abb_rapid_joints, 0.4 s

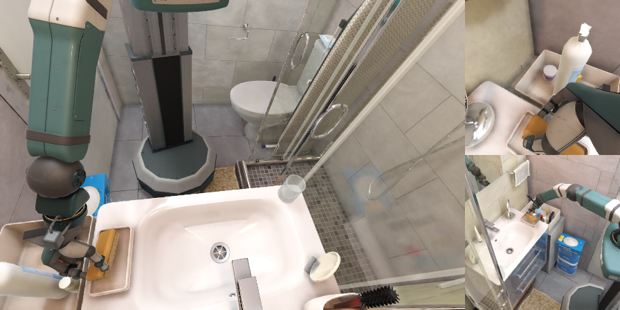R joints 33 87 46 21 83, 698 -372 901, 56 35 -75, -13 -86 -50, 24, tips 18 18 125, 17 69 126, 6 45 63. Torso joints 858. Camera 854 -205 1459, -46 37 -81, 45 88 15
MoveAbsJ [33.0,86.8,46.3,20.8,82.7], vmax, fine, tool0;
g_MoveTo 23.6;
Set_thumb [18.0,18.2,124.7];
Set_index [17.2,68.8,125.8];
Set_middle [6.3,44.7,62.9];
Set_torso [858.0];

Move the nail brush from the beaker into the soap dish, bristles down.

MoveAbsJ [32.0,90.8,40.8,22.1,82.7], vmax, fine, tool0;
g_MoveTo 8.6;
Set_thumb [20.0,46.7,117.4];
Set_index [19.2,41.7,115.8];
Set_middle [6.3,44.8,62.8];
